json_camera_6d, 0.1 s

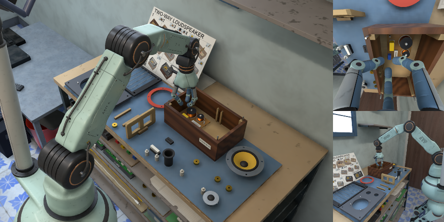R 80 -37 1432, 2 81 59, 98 -14 15, 21, tips 0 -19 146, 16 9 146, -16 9 146. Base. Camera 1115, 0 -72 -70
{"arm": {"position": [0.080, -0.037, 1.432], "rotation": [-0.201, -0.577, 0.792, 0.979, -0.137, 0.148], "gripper": 0.021, "thumb": [0.000, -0.019, 0.146], "index": [0.016, 0.009, 0.146], "middle": [-0.016, 0.009, 0.146]}, "base": [0.000, 0.000, 0.000]}

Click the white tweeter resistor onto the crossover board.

{"arm": {"position": [0.072, -0.041, 1.415], "rotation": [-0.396, -0.542, 0.741, 0.918, -0.251, 0.307], "gripper": 0.029, "thumb": [0.000, -0.022, 0.146], "index": [0.019, 0.011, 0.147], "middle": [-0.019, 0.011, 0.146]}, "base": [0.000, 0.000, 0.000]}
